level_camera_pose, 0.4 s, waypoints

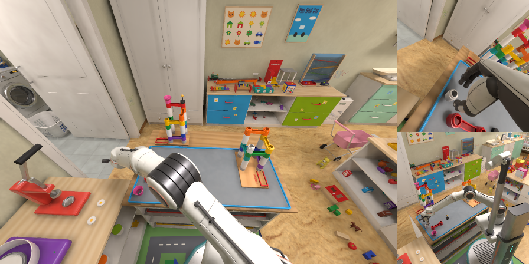R -356 760 512, 2 100 0, 4 0 100, 50, tips 21 30 176, 33 102 178, 9 102 178, -14 57 94, -31 56 85. Base. Camera 1633, 0 68 74, 100 0 0
R411690378502600500504500600050t500500500i500500500m500500500r500500500l500500500 B500500500

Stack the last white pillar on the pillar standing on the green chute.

R408691378501600500504500600050l500499499
